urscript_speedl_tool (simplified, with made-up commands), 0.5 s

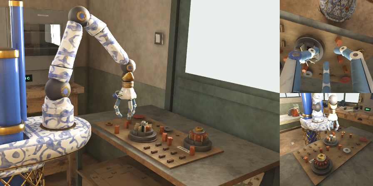R -45 467 1502, 1 100 0, -37 0 93, 47, tips 0 -31 147, 27 16 147, -27 16 147. Base. Camera 583, 1 23 97, 100 -5 0

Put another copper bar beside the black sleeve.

speedl(in_tool([0.058, 0.060, 0.072, -0.01, 0.00, 0.18]), a=5)
rq_move(171)
set_thumb([0.000, 0.000, 0.000])
set_index([0.000, 0.000, 0.000])
set_middle([0.000, 0.000, 0.000])
set_base([0.000, 0.000, 0.000])
